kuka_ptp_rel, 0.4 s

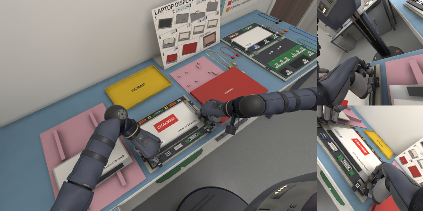R joints 26 55 -53 136 24 -71 50, 412 -158 2, 6 2 -100, 94 33 6, 1, tips 17 35 107, 18 58 109, 6 44 74, -10 40 66, -21 39 60. L joints 62 33 -73 88 106 -99 -101, 420 121 4, -6 -2 -100, 92 39 -6, 1, tips 18 -35 106, 19 -58 108, 6 -44 74, -10 -40 66, -21 -39 59. Torso joints 643. Base. Camera 216 185 634, 50 -30 -82, -57 -82 -5

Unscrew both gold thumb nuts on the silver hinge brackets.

R: PTP_REL {A1 11.48, A2 7.89, A3 -8.03, A4 -7.54, A5 28.76, A6 21.65, A7 -36.24}
R: GRIP(0.3)
R: SET_thumb({thumb_x 1.3, thumb_y 4.7, thumb_z -4.5})
R: SET_index({index_x 1.3, index_y -7.2, index_z -5.6})
R: SET_middle({middle_x 0.1, middle_y -0.1, middle_z -3.2})
R: SET_ring({ring_x 0.0, ring_y 0.0, ring_z -3.0})
R: SET_little({little_x 0.4, little_y 0.1, little_z -2.5})
L: PTP_REL {A1 -4.63, A2 9.36, A3 3.77, A4 8.67, A5 -0.43, A6 17.90, A7 21.96}
L: GRIP(0.4)
L: SET_thumb({thumb_x -0.1, thumb_y -0.3, thumb_z -1.6})
L: SET_index({index_x -0.2, index_y 1.7, index_z -1.4})
L: SET_middle({middle_x 0.0, middle_y 0.1, middle_z -3.2})
L: SET_ring({ring_x 0.1, ring_y -1.1, ring_z -2.0})
L: SET_little({little_x -0.2, little_y -0.7, little_z -1.4})
